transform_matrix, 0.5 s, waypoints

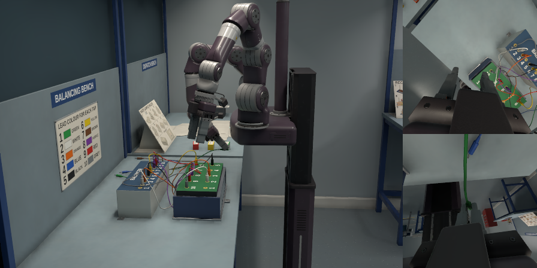R 185 -148 141, -64 -12 -76, 17 -98 2, 10. L 247 445 338, 21 14 -97, 58 -82 1, 50. Base. Camera 72 1825 696, 11 -96 -24, -99 -11 -2
right matrix: 0.750 0.174 -0.638 0.185 0.123 -0.985 -0.125 -0.148 -0.650 0.015 -0.760 0.141; gripper: 0.010
left matrix: 0.787 0.578 0.214 0.247 0.561 -0.816 0.139 0.445 0.255 0.010 -0.967 0.338; gripper: 0.050
base: 0.000 0.000 0.000

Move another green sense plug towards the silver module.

right matrix: 0.762 -0.013 -0.648 0.177 -0.014 -1.000 0.004 -0.081 -0.648 0.006 -0.762 0.064; gripper: 0.000
left matrix: 0.788 0.578 0.214 0.247 0.561 -0.816 0.137 0.445 0.254 0.012 -0.967 0.338
